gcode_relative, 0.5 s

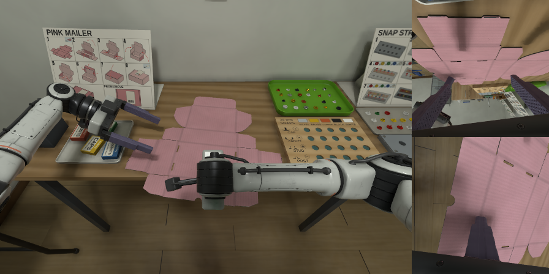R 437 -16 825, 47 -1 -88, 88 0 47, 0. L 566 172 889, -3 -85 -53, 100 1 -7, 124. Base. Head 0 49. Camera 149 0 1350, 66 0 -75, 0 -100 0

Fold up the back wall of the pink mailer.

T1 G91 G1 X0.0 Y0.3 Z0.0 A0.0 B0.0 C0.0 S0.5
T2 G91 G1 X0.9 Y13.4 Z-16.4 A0.0 B0.2 C0.0 S123.9
